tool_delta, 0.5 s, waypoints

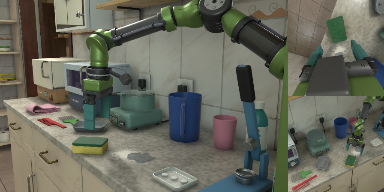R -135 209 770, -7 99 7, 27 -5 96, 94. Camera 313, 0 18 98, 100 1 0

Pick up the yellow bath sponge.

R528514525508517490500
